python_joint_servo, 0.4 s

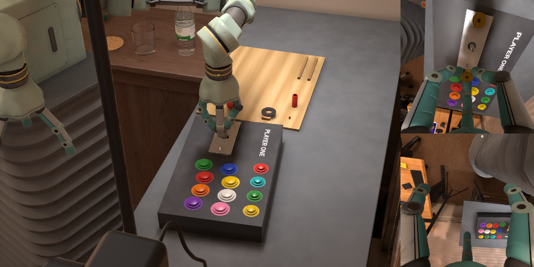R joints 103 42 -72 138 -107 125 146, 305 -169 274, 0 0 -100, 0 100 0, 142, tips 0 -82 147, 71 41 147, -71 41 147. L joints 79 52 -77 119 -135 120 96, 427 250 125, -1 0 -100, 32 95 0, 19, tips 0 17 146, 15 -8 146, -16 -9 146. Torso joints 409. Base. Camera 1208 -625 1022, -55 57 -61, 74 67 -5
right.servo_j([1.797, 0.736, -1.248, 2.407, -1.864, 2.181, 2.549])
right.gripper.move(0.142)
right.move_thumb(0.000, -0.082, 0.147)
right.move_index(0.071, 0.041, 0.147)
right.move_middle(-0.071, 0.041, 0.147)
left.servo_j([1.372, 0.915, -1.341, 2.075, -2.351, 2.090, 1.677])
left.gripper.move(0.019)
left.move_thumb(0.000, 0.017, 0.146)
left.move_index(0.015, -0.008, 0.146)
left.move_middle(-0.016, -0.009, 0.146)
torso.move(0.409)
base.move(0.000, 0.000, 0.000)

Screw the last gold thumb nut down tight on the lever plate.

right.servo_j([1.797, 0.737, -1.247, 2.408, -1.863, 2.181, 2.549])
left.servo_j([1.291, 0.890, -1.337, 2.062, -2.407, 2.044, 1.792])
left.gripper.move(0.005)
left.move_thumb(0.000, 0.007, 0.141)
left.move_index(0.002, -0.003, 0.139)
left.move_middle(-0.003, 0.000, 0.139)
